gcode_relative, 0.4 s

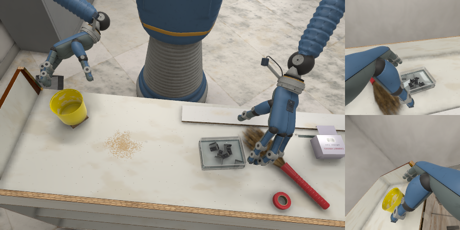R 667 -391 124, 92 24 -32, 25 -97 0, 154, tips 27 -18 196, 37 167 199, 7 168 199, -22 169 194. L 822 364 124, 18 -43 -88, -97 -20 -10, 154, tips 26 18 196, 37 -167 198, 7 -168 200, -22 -169 194. Camera 1263 98 936, -52 -3 -86, -14 99 5

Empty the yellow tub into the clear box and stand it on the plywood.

T1 G91 G1 X-17.5 Y-4.8 Z28.3
T2 G91 G1 X-16.1 Y8.3 Z18.1
